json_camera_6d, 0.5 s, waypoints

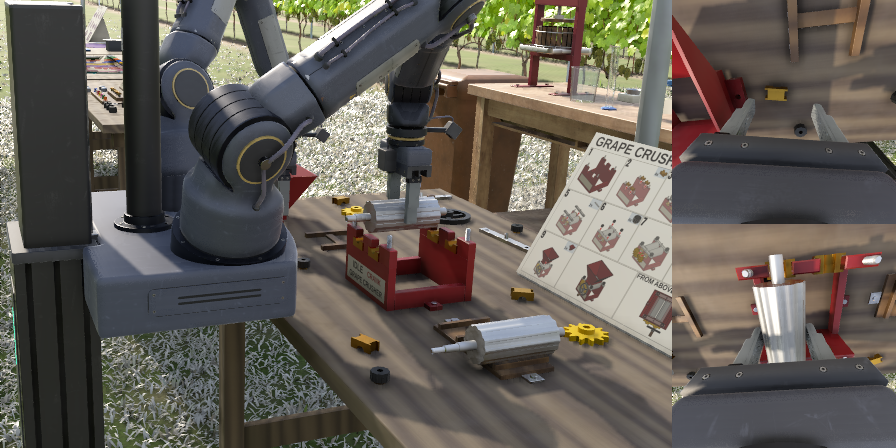R 115 -22 1512, -4 96 27, 39 27 -88, 56. L -116 -41 1781, -4 96 27, 22 27 -94, 78. Base. Camera 519, 4 -96 -27
{"right": {"position": [0.115, -0.022, 1.512], "rotation": [0.921, -0.071, 0.382, 0.387, 0.266, -0.883], "gripper": 0.056}, "left": {"position": [-0.116, -0.041, 1.781], "rotation": [0.975, -0.023, 0.220, 0.218, 0.269, -0.938], "gripper": 0.078}, "base": [0.000, 0.000, 0.000]}

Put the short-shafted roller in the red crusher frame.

{"right": {"position": [0.116, -0.024, 1.510], "rotation": [0.920, -0.073, 0.384, 0.389, 0.267, -0.882], "gripper": 0.047}, "left": {"position": [-0.116, -0.033, 1.783], "rotation": [0.973, -0.028, 0.229, 0.227, 0.276, -0.934], "gripper": 0.078}, "base": [0.000, 0.000, 0.000]}
